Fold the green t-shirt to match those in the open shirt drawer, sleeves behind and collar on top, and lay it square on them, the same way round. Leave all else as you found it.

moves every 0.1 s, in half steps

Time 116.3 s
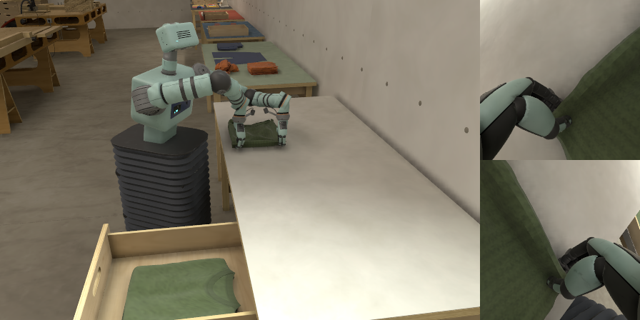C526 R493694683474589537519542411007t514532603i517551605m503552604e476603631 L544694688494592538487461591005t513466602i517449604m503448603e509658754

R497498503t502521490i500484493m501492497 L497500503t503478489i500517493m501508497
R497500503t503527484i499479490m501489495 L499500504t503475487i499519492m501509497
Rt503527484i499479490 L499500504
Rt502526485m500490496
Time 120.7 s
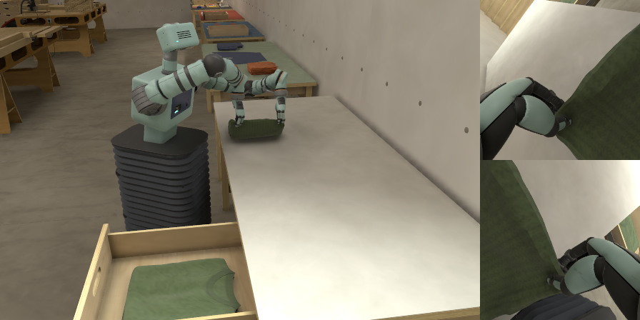C526 R492668690471589534528542414002t516534603i518549605m503548605e471587634 L543668696498599515486485598002t513467603i518451606m502452605e507650769

L497490503
hold
Lm502513493
R497498497
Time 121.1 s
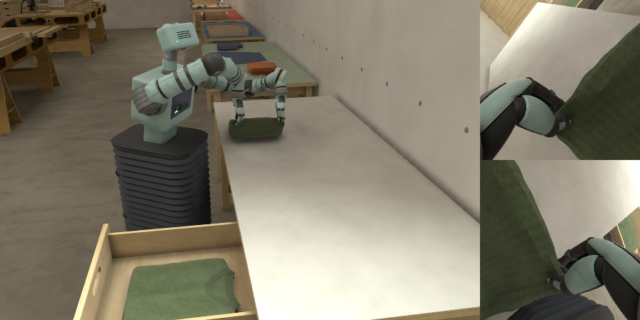C526 R492667690470589534528542414002t516534603i518549605m503548605e471586634 L543668696498599514486486598002t513467603i518451606m502452605e507649770

hold
hold
R497498497
hold
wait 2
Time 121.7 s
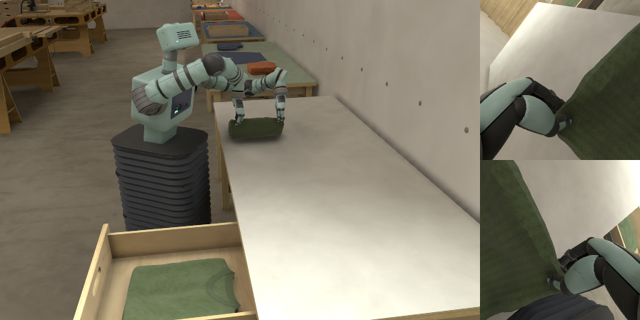C526 R492667690470589534528542414002t516534603i518549605m503548605e471586634 L543668696498599514486486598002t514467603i518452606m505452605e507649770

R496494499 L497492497
R496486499e496490502 L497484497e499480504
R496476499e492476506 L497474500498500499500e495460509
R496468499e487466510 L496464502e494448508
